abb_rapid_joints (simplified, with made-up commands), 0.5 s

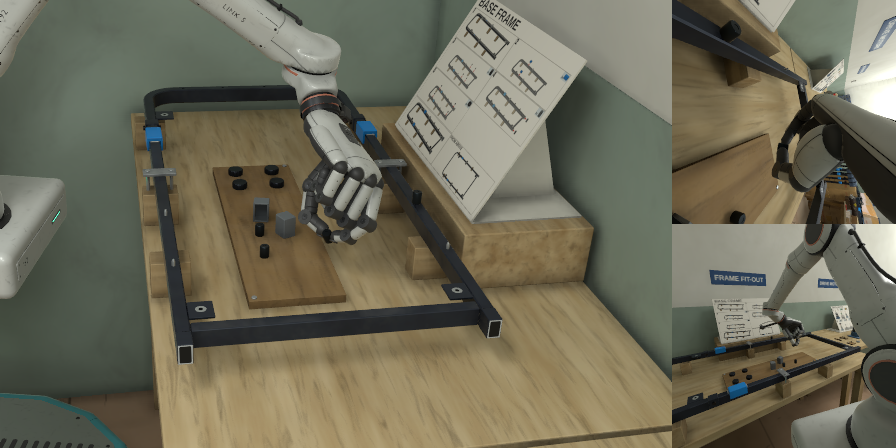R joints -14 30 96 -76 74 53, 651 -34 81, -29 -41 -87, 78 -62 3, 1, tips 25 50 154, 26 80 157, 9 64 89, -14 60 80, -31 59 73. Torso joints 430. Base. Camera 671 -1317 764, 0 89 -45, 100 3 6
MoveAbsJ [-14.1,30.0,96.3,-76.4,74.4,53.0], v10, fine, tool0;
g_MoveTo 0.8;
Set_thumb [25.0,49.9,154.4];
Set_index [25.9,80.0,156.5];
Set_middle [9.0,64.0,89.4];
Set_ring [-14.1,60.4,79.7];
Set_little [-31.3,58.9,72.7];
Set_torso [430.0];
Set_base [0.0,0.0,0.0];

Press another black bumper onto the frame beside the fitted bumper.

MoveAbsJ [-18.4,37.6,98.0,-88.5,83.5,45.6], v150, fine, tool0;
g_MoveTo 0.0;
Set_thumb [25.7,56.5,151.4];
Set_index [26.9,74.6,153.9];
Set_middle [9.0,64.1,89.3];
Set_ring [-14.2,60.7,79.3];
Set_little [-30.7,58.8,72.8];
Set_base [0.2,0.0,0.0];
